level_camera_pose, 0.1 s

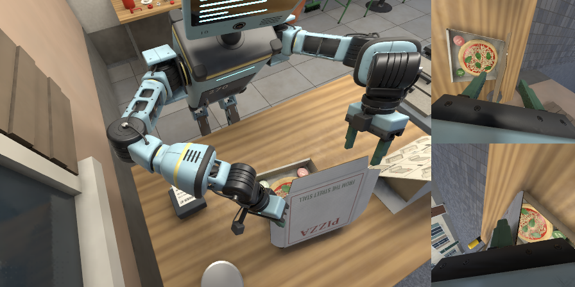R 157 597 95, 58 76 -30, -67 65 35, 0. L 367 472 248, 6 89 -45, 27 -45 -85, 70. Base. Camera 835, -4 86 52, 100 4 0
R539649274558576470433565535000 L592618312506589455527455415070 B500500500

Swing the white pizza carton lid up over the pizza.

L592623310506589455527455415070
